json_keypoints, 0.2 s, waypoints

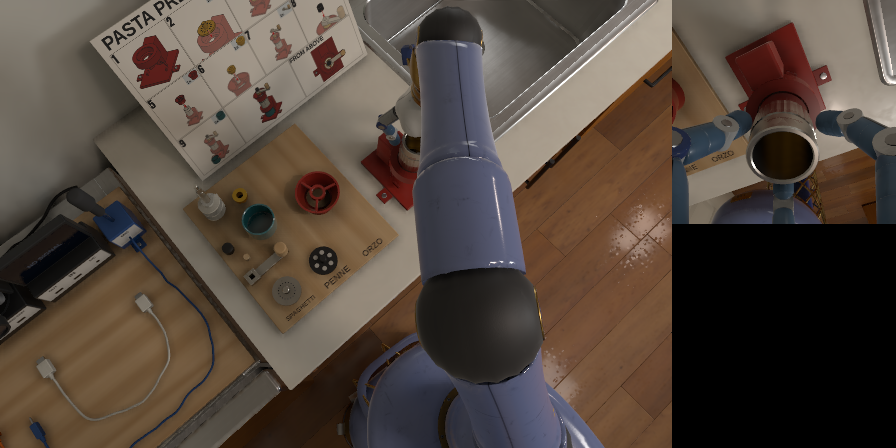R 480 -173 1045, 0 0 -100, -76 -64 0, 57, tips 0 -37 146, 31 18 146, -32 18 147. Base. Camera 258 127 1759, 26 -15 -96, -59 -81 -3
{"arm": {"points": [480.1, -173.4, 1164.6, 509.5, -148.5, 1044.6, 450.6, -198.3, 1044.6], "thumb": [0.0, -36.6, 146.3], "index": [31.4, 18.4, 146.3], "middle": [-32.0, 17.9, 146.7]}, "base": [0.0, 0.0, 0.000]}

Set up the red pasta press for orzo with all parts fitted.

{"arm": {"points": [479.7, -173.0, 1164.4, 493.3, -137.0, 1044.4, 465.9, -208.9, 1044.4], "thumb": [0.0, -36.1, 145.8], "index": [31.6, 18.4, 146.2], "middle": [-32.4, 17.9, 146.7]}, "base": [0.0, 0.2, 0.000]}
